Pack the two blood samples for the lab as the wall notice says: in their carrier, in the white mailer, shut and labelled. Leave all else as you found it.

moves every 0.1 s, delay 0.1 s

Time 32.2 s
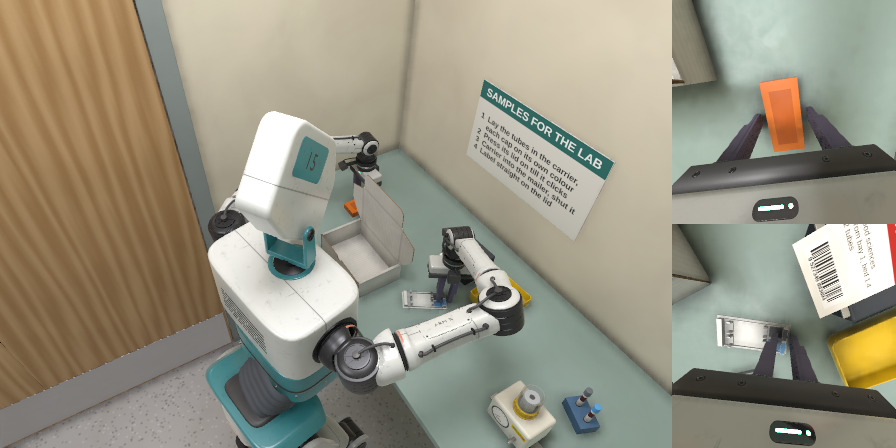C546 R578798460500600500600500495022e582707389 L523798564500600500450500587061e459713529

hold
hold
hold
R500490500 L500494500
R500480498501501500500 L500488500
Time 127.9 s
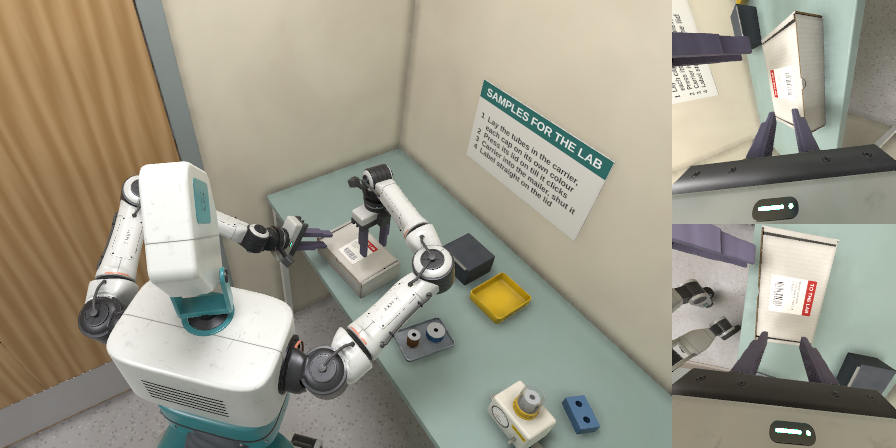C546 R525763480501600500582500558059e550700409 L491768495569554548456584469030e378697466

R500500500
hold
hold
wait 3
R504496494500500500508 L497494504500500500507
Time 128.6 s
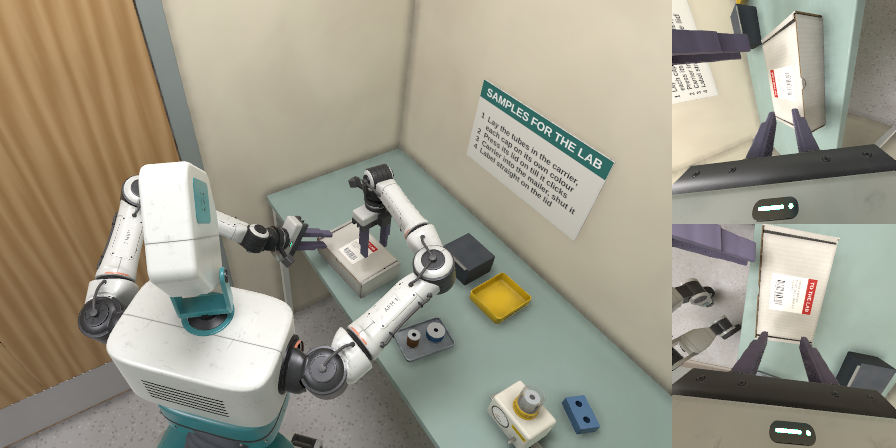C546 R525763480501600500582500558059e549700409 L491768495569554548456584469030e378697466

R509492487500500500522 L494488509500500500520
R515488480 L490480514
R518486476500500501530 L488476517500500501533
R516487479 L487473518
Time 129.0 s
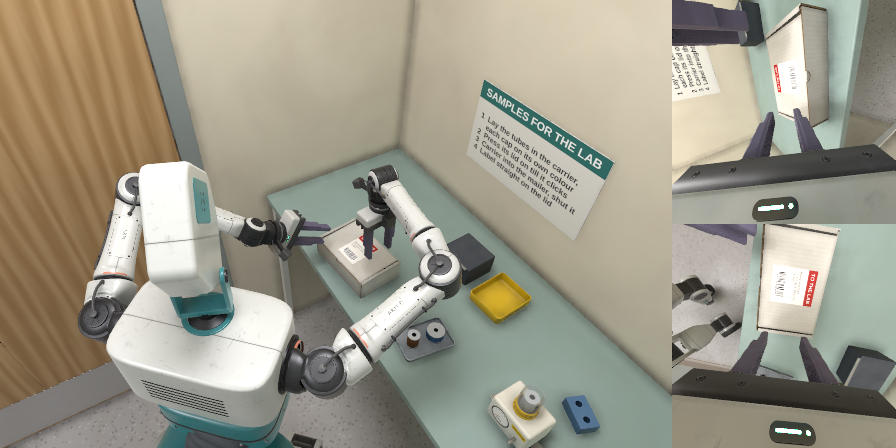C546 R529759473501600500582500558065e555699401 L488762500569554548456584469058e373691464

R511490484 L488474517500500500507
R506495491 L489479515
R502498497 L492485511
L497492506
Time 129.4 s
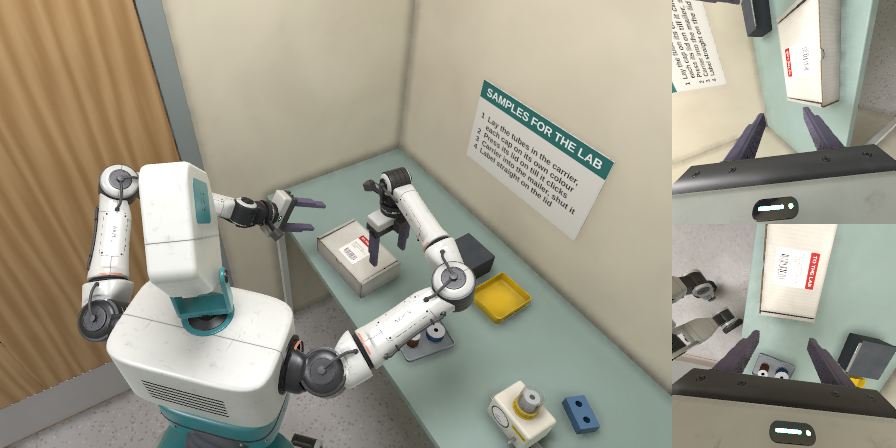C546 R533755467500600500582500558089e557698397 L483752507569554548456584469070e370683460

L499498502
L500500500
hold
hold
